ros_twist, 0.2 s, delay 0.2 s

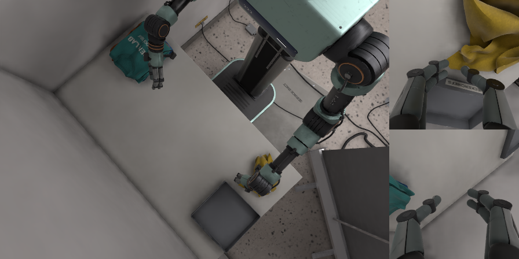R 433 -233 207, 53 37 -76, 23 80 55, 50, tips 0 -34 145, 12 33 147, -12 33 146. L 432 352 43, 11 -1 -99, -29 96 -4, 23, tips 0 21 145, 12 -18 147, -12 -20 147. Base. Camera 528 114 1322, -7 -7 -99, -74 68 0

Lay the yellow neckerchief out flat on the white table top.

right_twist: {linear: {x: 0.000, y: 0.000, z: 0.000}, angular: {x: 0.00, y: 0.00, z: 0.00}}
right_gripper: {position: 0.050}
right_thumb: {thumb_x: 0.000, thumb_y: 0.000, thumb_z: 0.000}
right_index: {index_x: 0.000, index_y: 0.000, index_z: 0.000}
right_middle: {middle_x: 0.000, middle_y: 0.000, middle_z: 0.000}
left_twist: {linear: {x: -0.001, y: 0.018, z: 0.015}, angular: {x: -0.02, y: 0.05, z: -0.09}}
left_gripper: {position: 0.039}
left_thumb: {thumb_x: 0.000, thumb_y: -0.005, thumb_z: 0.000}
left_index: {index_x: 0.000, index_y: 0.005, index_z: -0.004}
left_middle: {middle_x: 0.000, middle_y: 0.007, middle_z: -0.004}
cmd_vel: {linear: {x: 0.000, y: 0.000}, angular: {z: 0.00}}
